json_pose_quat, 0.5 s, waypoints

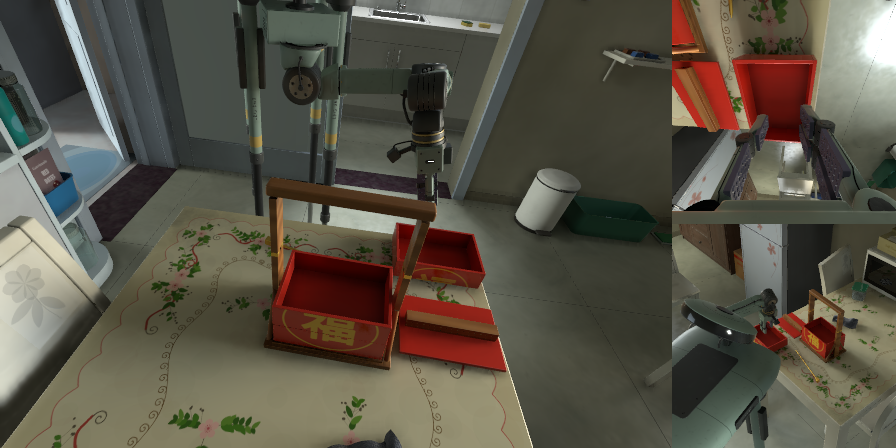R 714 200 912, 20 19 -96, -91 40 -11, 40. Base. Camera 1245 -210 1346, -73 26 -63, 27 96 9
{"arm": {"position": [0.714, 0.200, 0.912], "rotation": [0.138, -0.547, 0.825, 0.026], "gripper": 0.040}, "base": [0.000, 0.000, 0.000]}

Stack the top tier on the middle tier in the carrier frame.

{"arm": {"position": [0.697, 0.258, 0.865], "rotation": [0.139, -0.546, 0.822, 0.086]}}
